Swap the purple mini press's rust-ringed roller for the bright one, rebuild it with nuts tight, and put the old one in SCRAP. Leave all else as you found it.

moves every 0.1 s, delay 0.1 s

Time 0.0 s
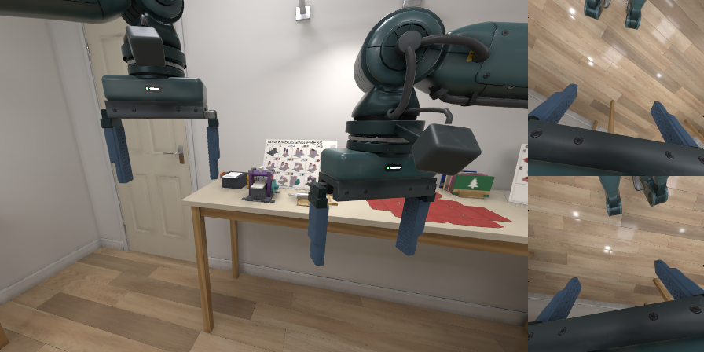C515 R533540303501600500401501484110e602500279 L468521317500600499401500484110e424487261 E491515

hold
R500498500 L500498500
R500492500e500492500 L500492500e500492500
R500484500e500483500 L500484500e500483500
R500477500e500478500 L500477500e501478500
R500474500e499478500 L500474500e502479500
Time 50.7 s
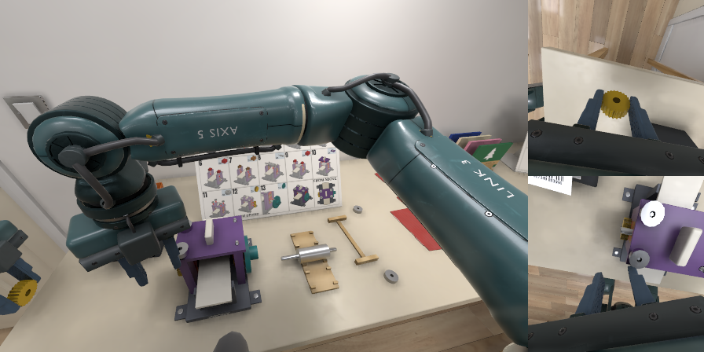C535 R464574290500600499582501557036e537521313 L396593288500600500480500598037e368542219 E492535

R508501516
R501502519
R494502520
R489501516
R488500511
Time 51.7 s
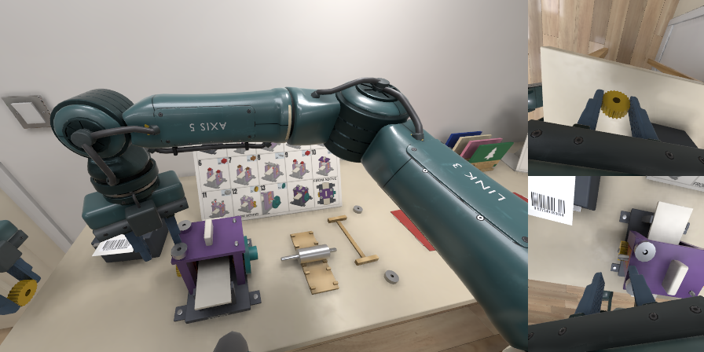C535 R458574298500600500582500557037e532522312 L397593288500600500480500598037e368542218 E492535

R503500482
R510500481
R514500486
R515500491
R517500497
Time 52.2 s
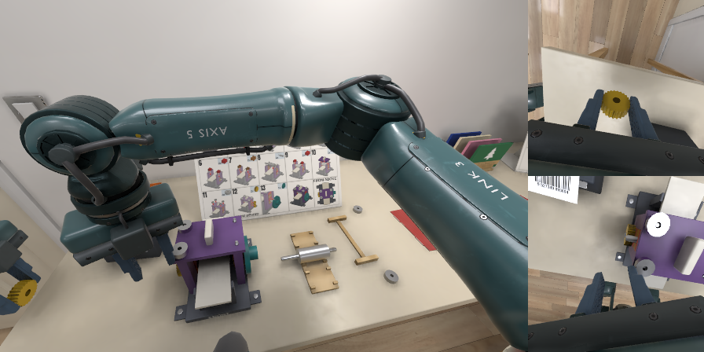C535 R460574291499600500582501558035e533521312 L397593288500600500480500598037e368542218 E492535

R519500505
R516501513
R510501516
R501501519
R493501520
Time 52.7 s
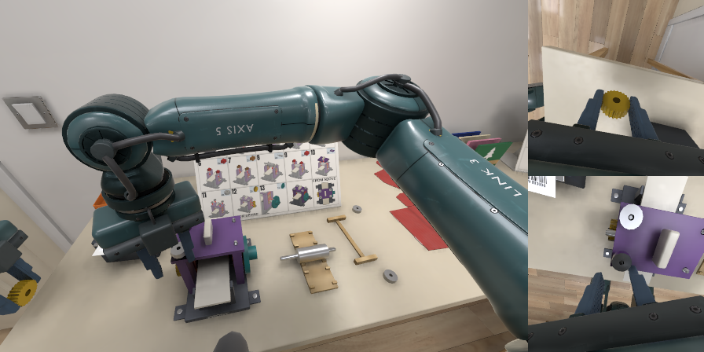C535 R467574295501600499582500557037e539522314 L396593288500600500480500598037e368542218 E492535

R489501516
R490501512
R496500509
R501500506500504501500
R508499498500524500500
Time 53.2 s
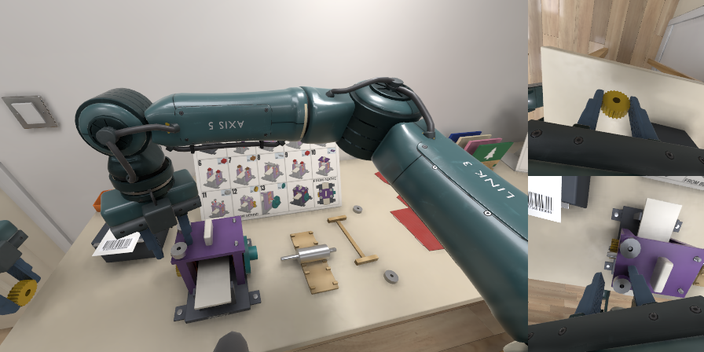C535 R464574301501600499583500556037e537522314 L397593288500600500480500598037e368542218 E492535

R511497491500546500500
R507497492500556500500
R502499497499553500500
R500500500499533500500
hold
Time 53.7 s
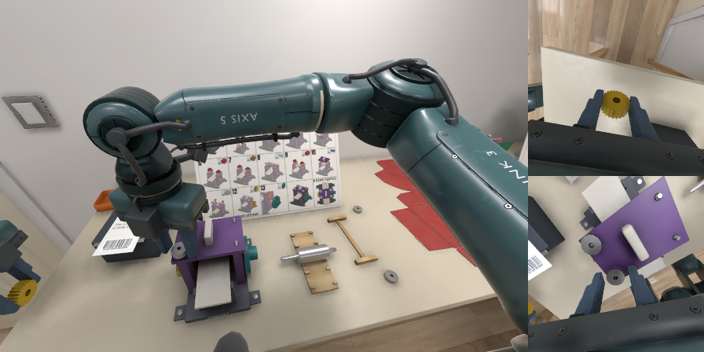C535 R467573298500600499597500475037e541517313 L397593288500600500480500598037e368542218 E492535

hold
hold
R500501500500500500463
hold
R500500500
hold
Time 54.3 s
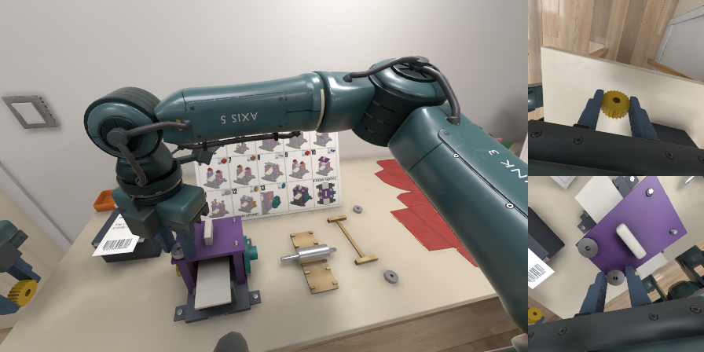C535 R467573298499600499596500473025e541517313 L397593288500600500480500598037e368542218 E492535

hold
hold
R501500500500487499500
R501500500501465500500
R501500500501449500500
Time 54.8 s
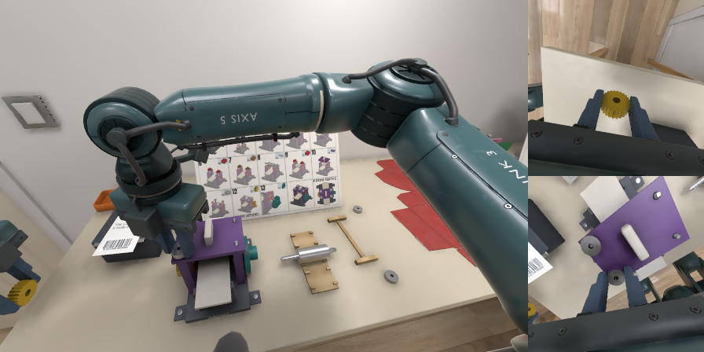C535 R467573298499600499600500498025e541519313 L397593288500600500480500598037e368542218 E492535

R501500500501444500500
R501500500501444500500
R501500500501444500500
R501500500501443500500
R501500500501443500500
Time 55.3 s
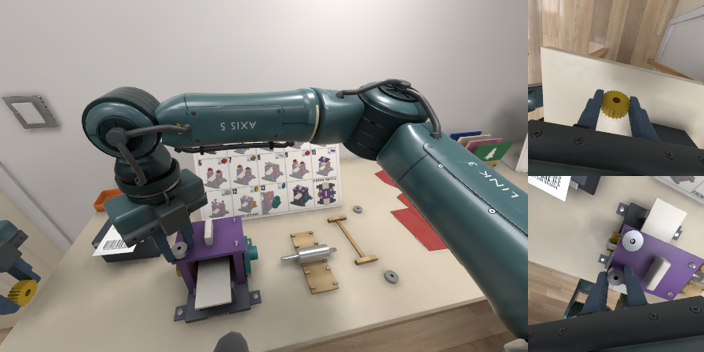C535 R467573298500600500560500580025e540523315 L397593288500600500480500598037e368542218 E492535

R501500501501444500500
R502500501501444500500
R502500501501443500500
R502500501501443500500
R501500501502444500500
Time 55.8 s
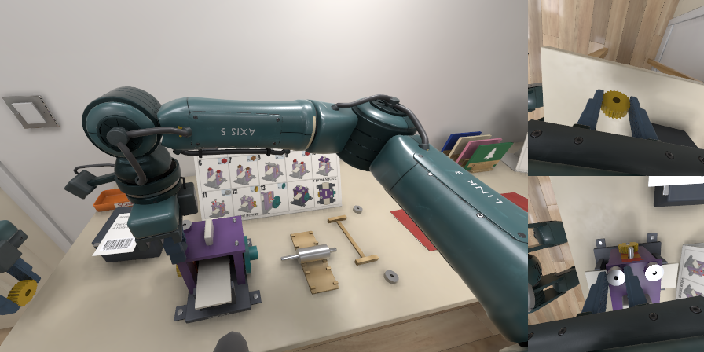C535 R467573298500600499449501586025e539529316 L397593288500600500480500598037e368542218 E492535

R501500501502444500500
R501500502502444501500
R501499502501444501500
R501499502501444501500
R501499502501444501500e504494500
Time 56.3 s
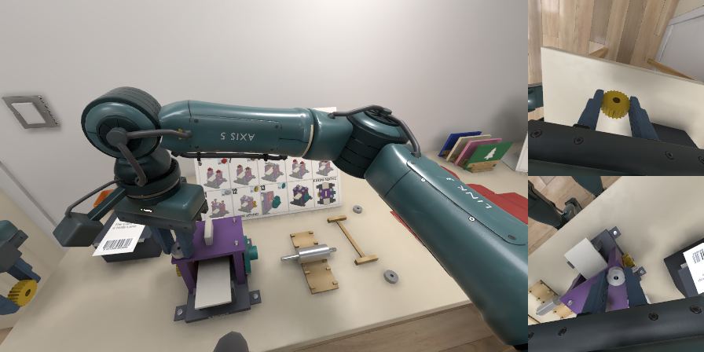C535 R467573298500600500400500497025e539533316 L397593288500600500480500598037e368542218 E492535

R501500501502444500500
R501500501502444500500
R500500501501444500500
R500500501501443500500
R500500501501444500500
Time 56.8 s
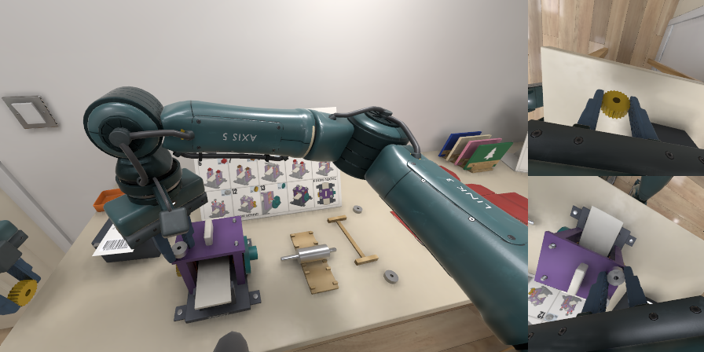C535 R467573298499600500455500411025e539533316 L397593288500600500480500598037e368542218 E492535

R500500501501444500500
R500498501501457500500
R500496501500480500500
R500496501500496500500
hold
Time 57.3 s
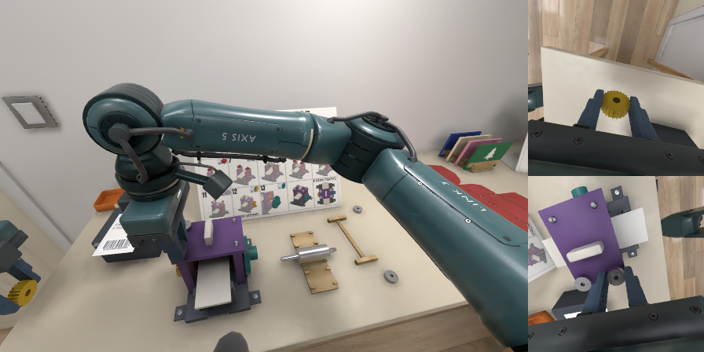C535 R467572299499600500514500401025e538534316 L396593288500600500480500598037e368542218 E492535

R500499499
hold
hold
R505491499500509500500e506490500
R512483498500521500500e513476499
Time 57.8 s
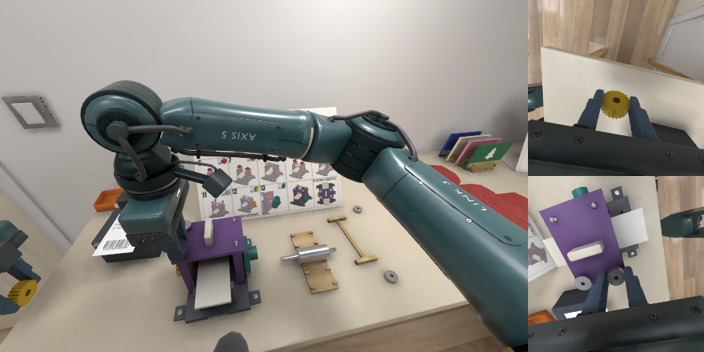C535 R468570298500600500508500400025e539532316 L397593288500600500480500598037e368542218 E492535

R524484496499536500500e524475500
R536491494499548500500
R542500493499554500500
R543507493499556499500
R540513493499555499500e540495498
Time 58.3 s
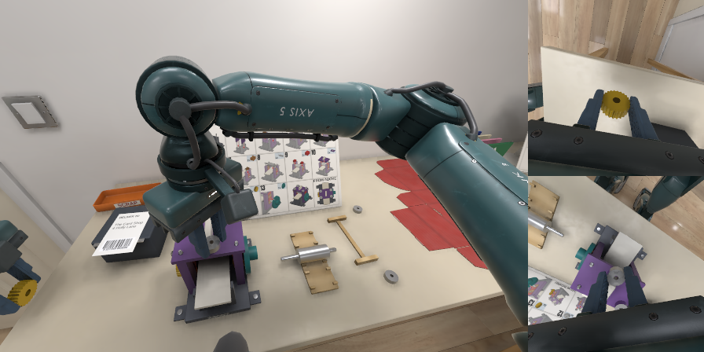C535 R486567296499600501429500430025e558524317 L396593288500600500480500598037e368542218 E492535

R538517494499555500500e540496496
R536522494499555500500e536500495
R533527494499555499500
R528532495499555499500e526512497
R522535496499555500500
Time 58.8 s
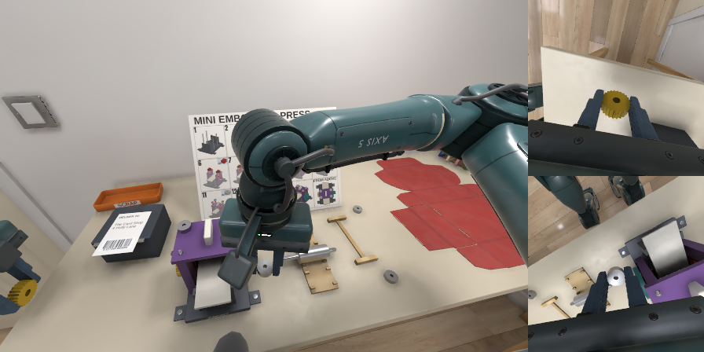C535 R505581293500600501404500527025e577526315 L396593288500600500480500598037e368542218 E492535

R518539497499556500500
R513540498500555500500
R508537498500550500500
R504533499500543500500
R502527499500527500500
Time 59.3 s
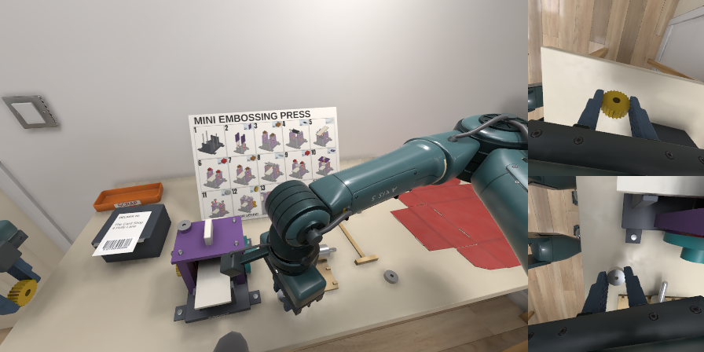C535 R512601292501600500467500595025e582536316 L396593288500600500480500598037e368542218 E492535

R500519500500510500500
R500510500500502500500
hold
hold
R500501500500500500512
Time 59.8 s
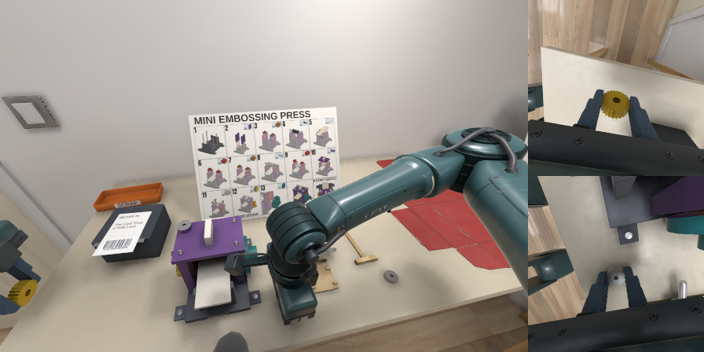C535 R512606292501600500476500597025e582539316 L397593288500600500480500598037e368542218 E492535

hold
hold
hold
R500497500500501500500
R499488500500506500500
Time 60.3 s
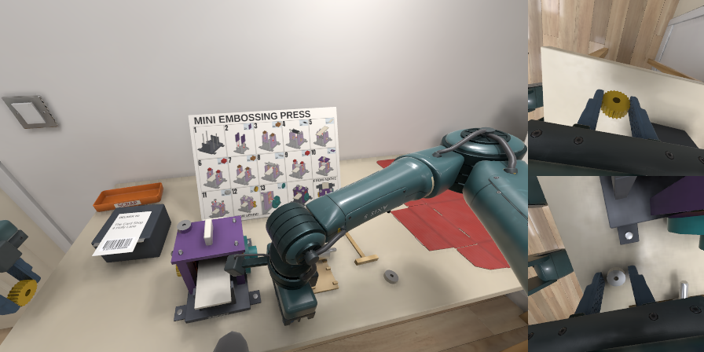C535 R512607292501600500477500597037e582539316 L397593288500600500480500598037e368542218 E492535

R499476501500513500500e501483498
R496464502500529500500e499474497
R493456504499545500500e497472496
R487455506499552500500e492472497
R482457508499554500500e486468496
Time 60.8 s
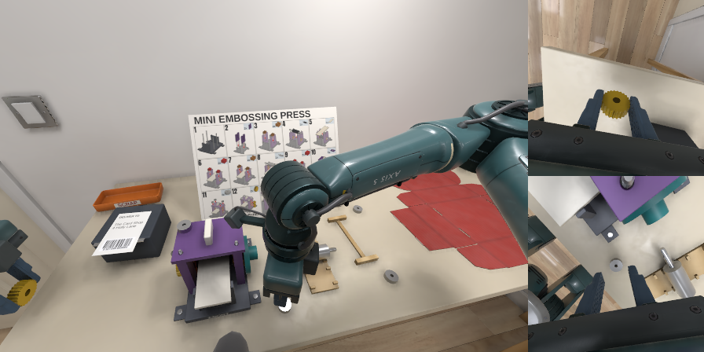C535 R508587293500600500539500592037e580526314 L396593288500600500480500598037e368542218 E492535

R475462510499553500500
R470465513499554500500
R465471516499554499500
R461476518500554499500
R459482518500554500500
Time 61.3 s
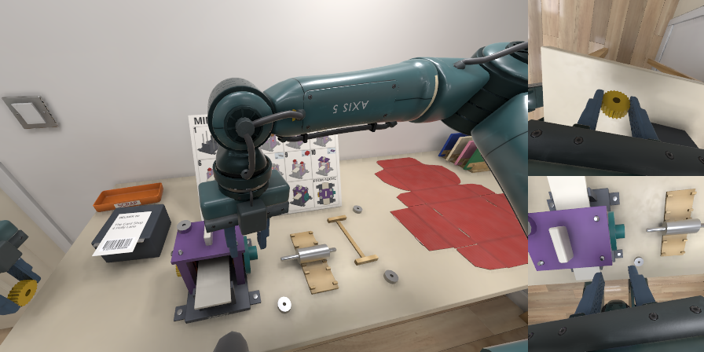C535 R493570300501600499597500524037e569513313 L396593288500600500480500598037e368542218 E492535

R458487518500554500500
R457493519500553500500
R457500520500553500500
R463509517500547500500
R472517513500540501500
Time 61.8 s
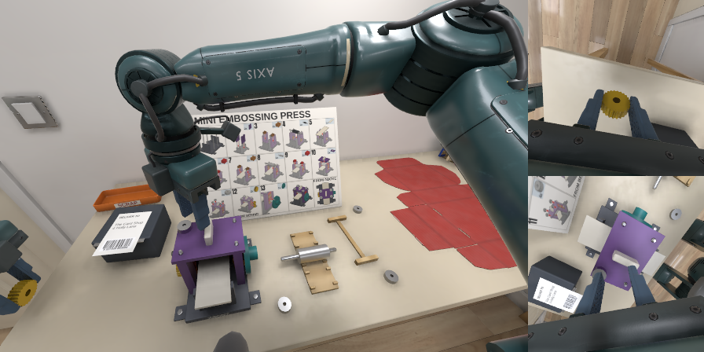C535 R468566310501600499566499425037e543506308 L397593288500600500480500598037e368542218 E492535

R485521507501523501500
R496520502
R500513500500501500500
hold
hold
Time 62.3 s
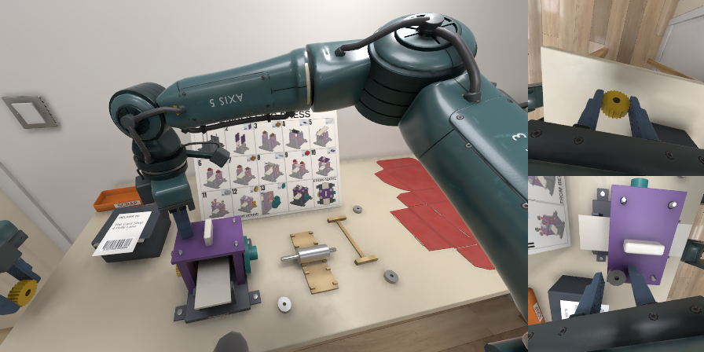C535 R464574312500600500549500413037e538508308 L397593288500600500480500598037e368542218 E492535

hold
R500499500500499500463
hold
R500500500
hold
hold
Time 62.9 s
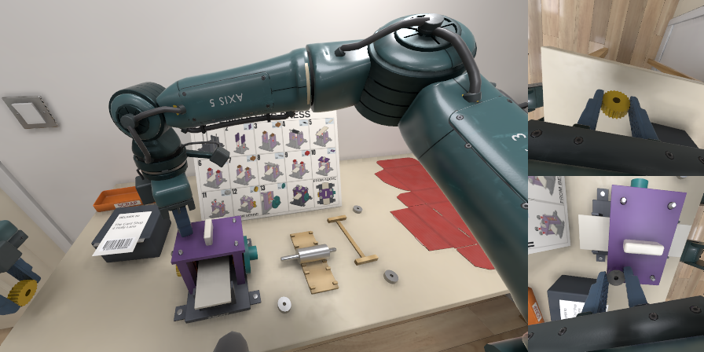C535 R464574312500600499549500413024e538508308 L396593288500600500480500598037e368542218 E492535

hold
R500500501500488501500
R500500501500465501500
R500500501501448500500
R500500501501443500500
R500500501501442501500
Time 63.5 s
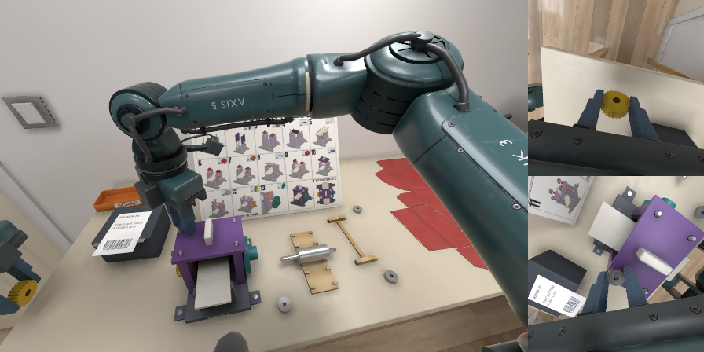C535 R464574312500600499593499464024e539513311 L397593288500600500480500598037e368542218 E492535

R500500501501444501500
R501500501501444501500
R501500501500444501500
R501500501500443501500
R501500501500444501500
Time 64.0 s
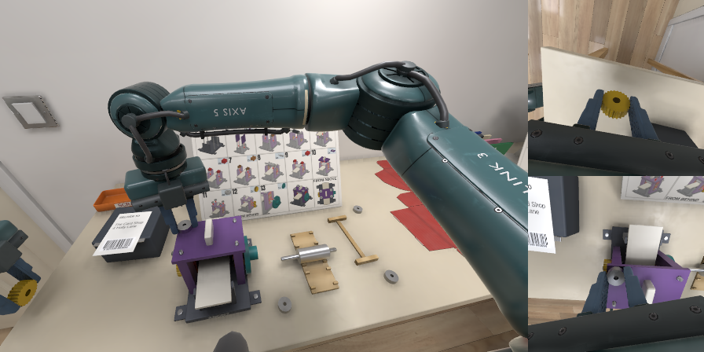C535 R464574312501600500576500565024e539519313 L397593288500600500480500598037e368542218 E492535

R501500501500456500500
R501500501500479500500
hold
hold
R495500505500500500513
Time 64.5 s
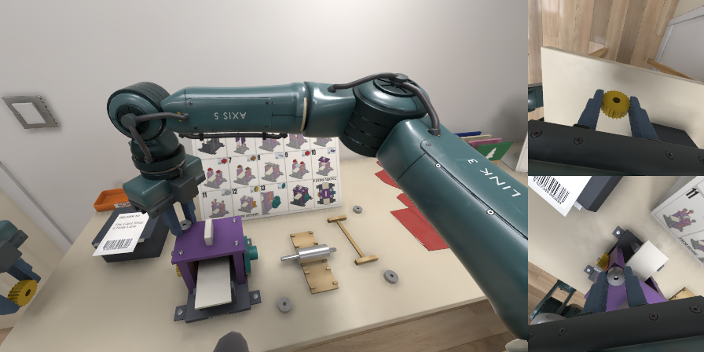C535 R464574312501600500545500590024e539521314 L397593288500600500480500598037e368542218 E492535

R491500509
R492500512
R501501506
R509500499
R515499495
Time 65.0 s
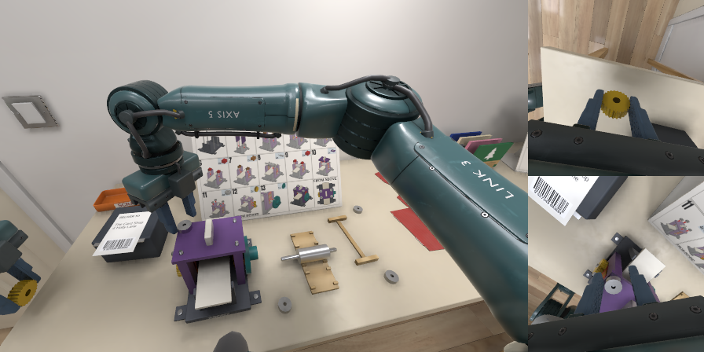C535 R463574314500600499544501590038e538522314 L397593288500600500480500598037e368542219 E492535

R517500495
R517500497e516495502
R517500503e515494501
R516500510e514498502
R512500517
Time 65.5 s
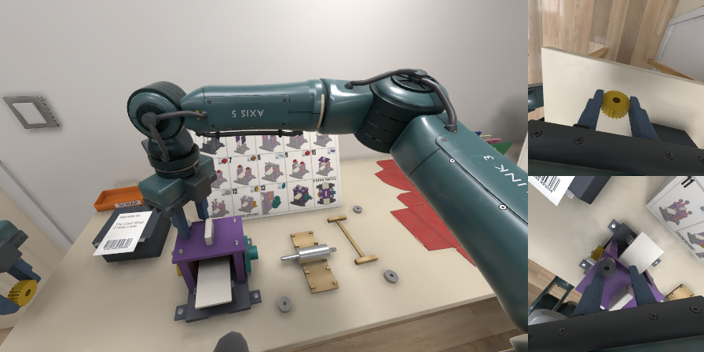C535 R470574312501600499544501590038e544520315 L397593288500600500480500598037e368542219 E492535

R504500519
R496501515501501500500
R489501511
R485501509
R483501506
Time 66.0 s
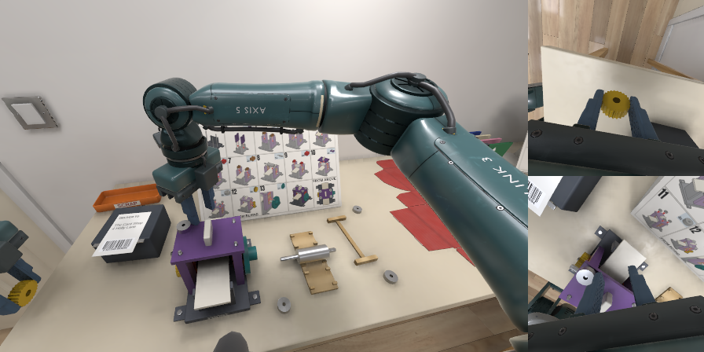C535 R468574321501600500544500590037e543522315 L396593288500600500480500598037e368542218 E492535

R484501501
R485501495
R487501488
R491501482
R499501481
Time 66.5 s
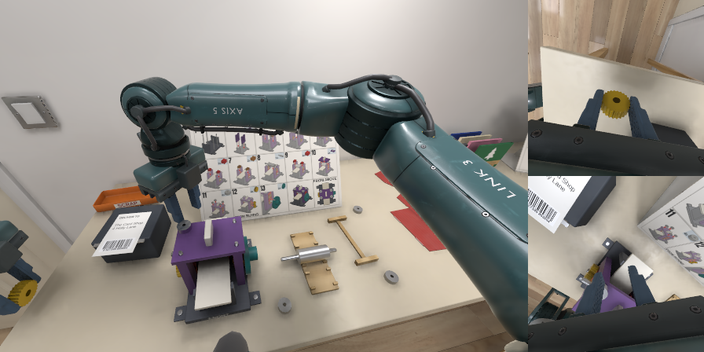C535 R462574319500600501545499589037e537522313 L397593288500600500480500598037e368542218 E492535

R508501482
R517501483
R521501491
R518500497
R517500502
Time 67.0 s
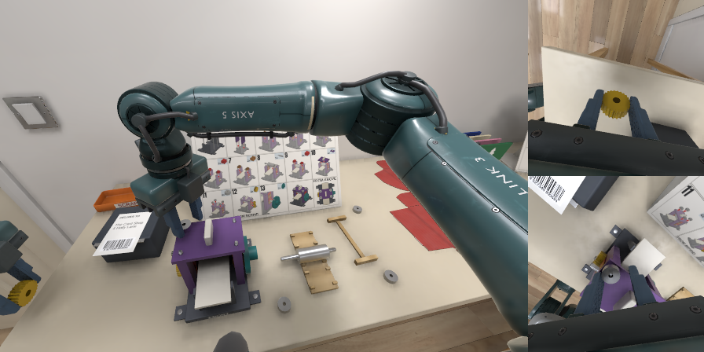C535 R467574312500600499544501590039e543521315 L397593288500600500480500598037e368542218 E492535

R516500509
R512501516
R504501519
R497501516
R490501513
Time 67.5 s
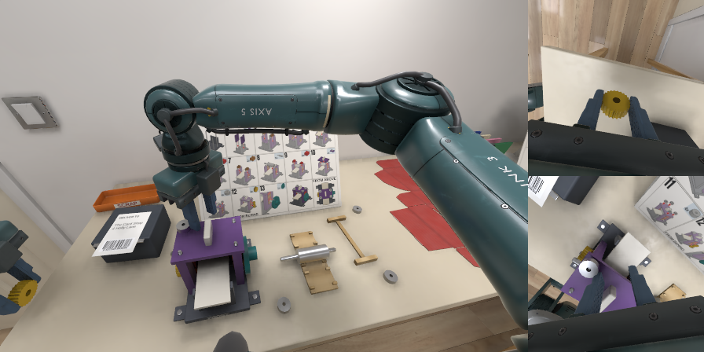C535 R472574318501600499544500590037e546521316 L396593288500600500480500598037e368542218 E492535

R485501509
R483501505
R483501502
R485501495
R487501488
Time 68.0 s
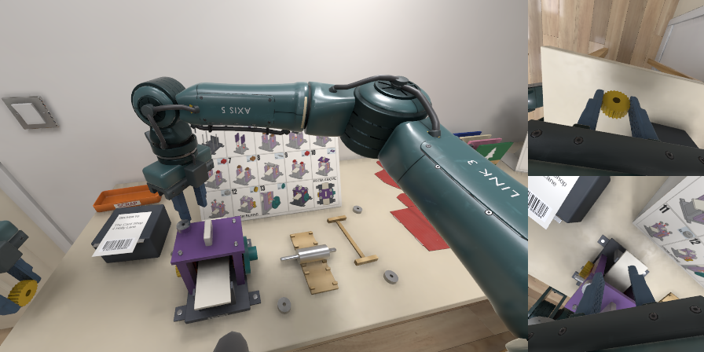C535 R464574321501600500545499589036e538522314 L396593288500600500480500598037e368542218 E492535

R492501482
R498501480
R507501482
R516501483
R521501491
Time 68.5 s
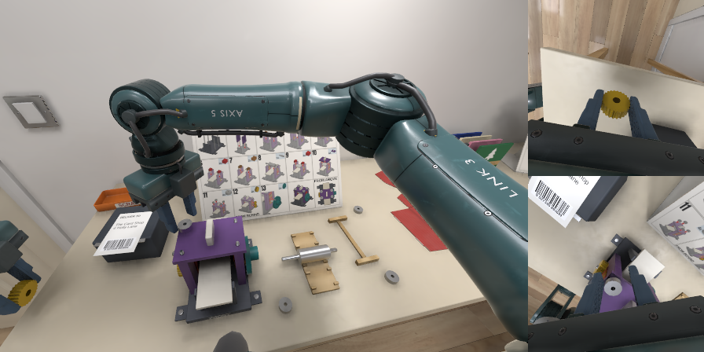C535 R464574314500600500545500589038e539521314 L397593288500600500480500598037e368542219 E492535

R517501494
R510501495
R504501495500504499500
R494499498500525499500
R487497502500546499500
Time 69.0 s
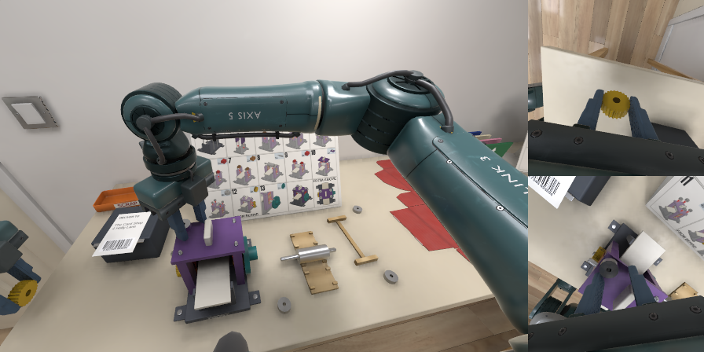C535 R467574311500600500559500581037e541520314 L396593288500600500480500598037e368542218 E492535

R490498502499555500500
R497500501499556500500e498488495
R500500500500556500500
R500500500500553500500
R500500500500533500500
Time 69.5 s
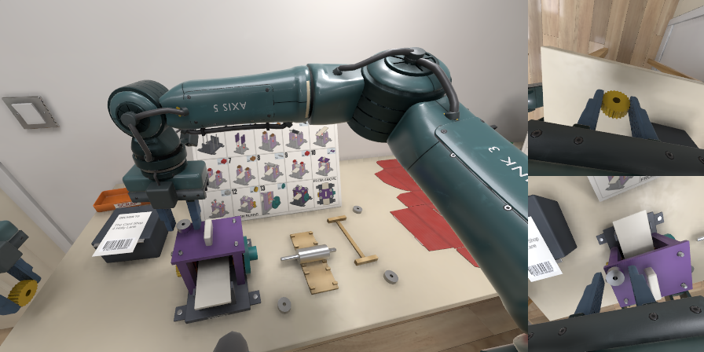C535 R464574312500600500599500490037e539514311 L397593288500600500480500598037e368542218 E492535

R500500500500511500500
R500500500
R500500500500500500500
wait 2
R500500500500500500463
hold
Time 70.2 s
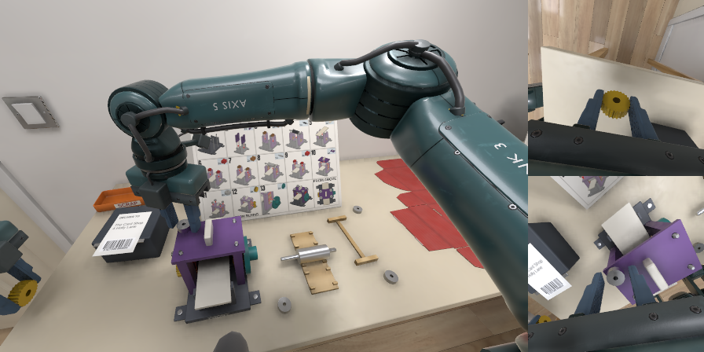C535 R464573312500600500598500480034e539513311 L397593288500600500480500598037e368542218 E492535

hold
hold
R501500500500496500500
R501500500500475500500
R501500500500454500500
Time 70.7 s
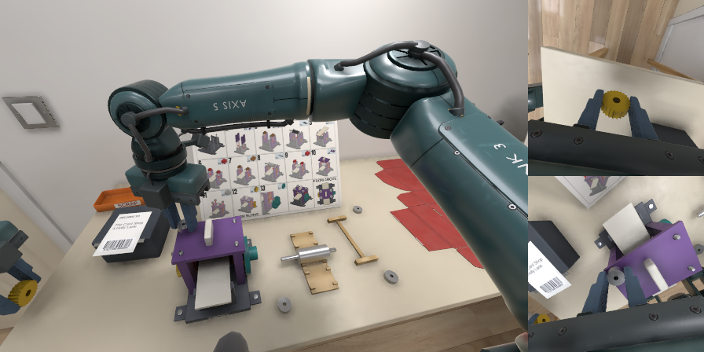C535 R464573312500600500600500495024e539514311 L397593288500600500480500598037e368542218 E492535

R501500500500444500500
R501500500501442500500
R501500500501442500500
R501500500501442500500
R502500500501443500500
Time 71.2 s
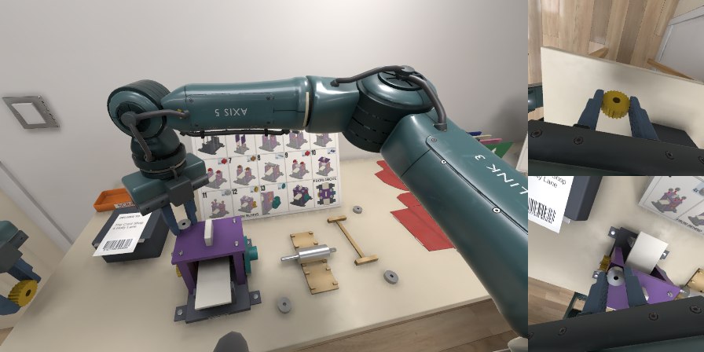C535 R464573312500600500560500580024e539519313 L397593288500600500480500598037e368542218 E492535

R502500501501442500500
R502500501501442499500
R502500501501443499500
R502500501501442500500
R501500501501442500500
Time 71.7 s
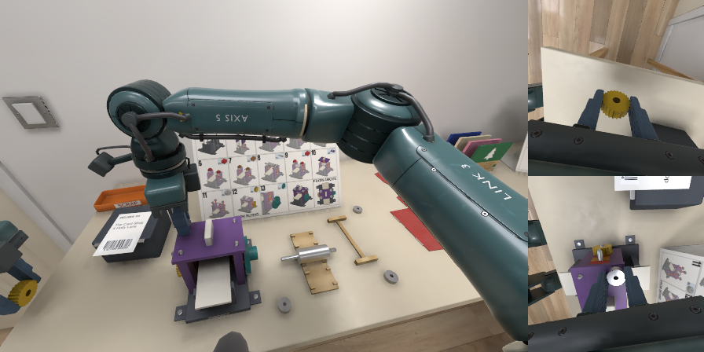C535 R464573311500600500447500585024e539525315 L397593288500600500480500598037e368542218 E492535

R501500501501442500500
R501500501501442500500
R501500501501442500500
R501500501501442500500
R501500501501443500500
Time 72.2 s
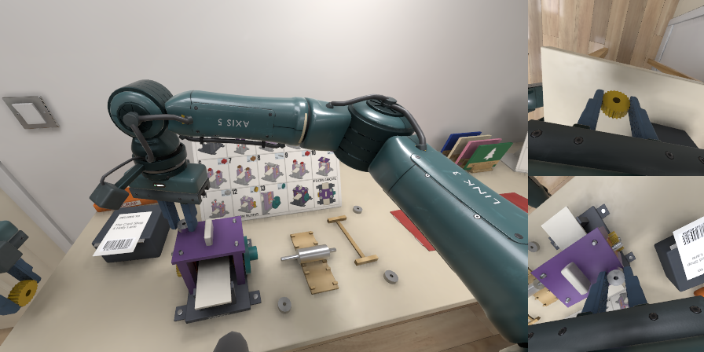C535 R464573311500600500400500501024e539528316 L397593288500600500480500598037e368542218 E492535

R501500501501442500500
R501500501501442500500
R501500501501442500500
R500500501501442499500
R500499501501447499500
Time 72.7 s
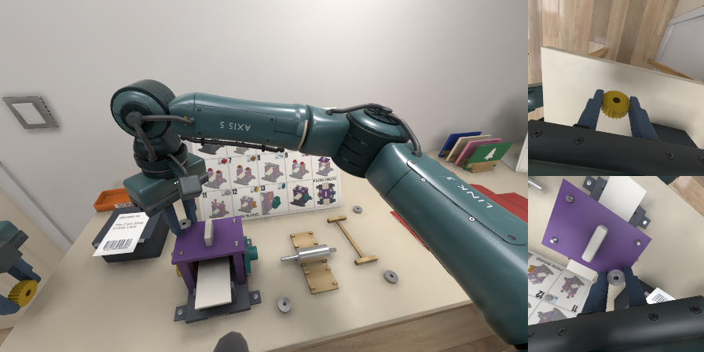C535 R464573312499600500463500407024e538532316 L397593288500600500480500598037e368542218 E492535

R500497501501466500500
R500496501
R501497501500498500500
hold
R500499499
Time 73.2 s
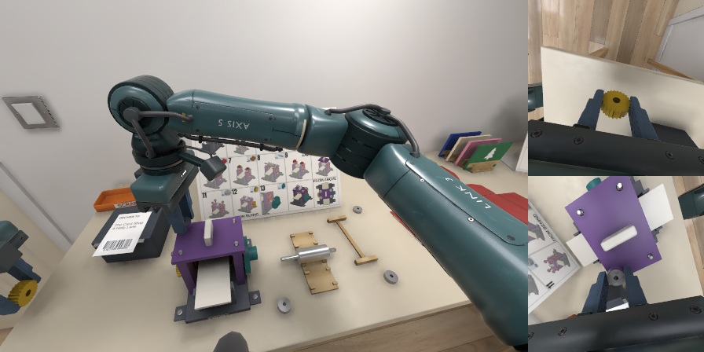C535 R464572312500600500493500400024e538532316 L397593288500600500480500598037e368542218 E492535

hold
hold
hold
R503492503500510500500
R508484506500521500500
R519485512500535500500
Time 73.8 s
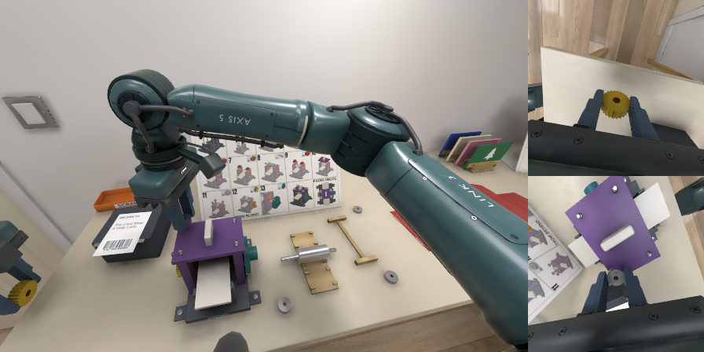C535 R466568313500600500478500403024e540530316 L397593288500600500480500598037e368542218 E492535

R528491518499548500500
R532497521499553500500
R533503521500555500500
R532508520500555500500
R531512519499554500500e530500500
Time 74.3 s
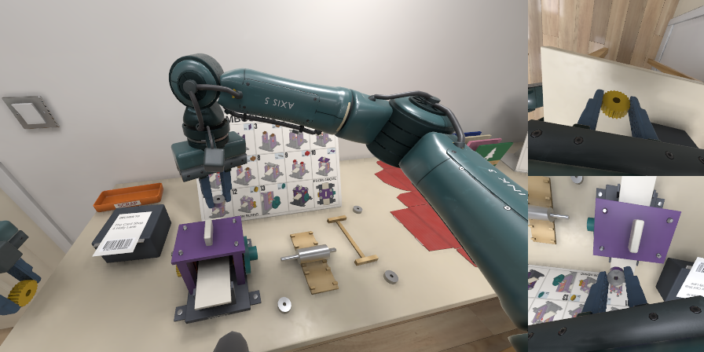C535 R482568324499600501407500464024e556529318 L396593288500600500480500598037e368542218 E492535

R530516519499555499500
R528519518499554499500
R525524516500554500500
R523527514500554500500
R520530512500554500500
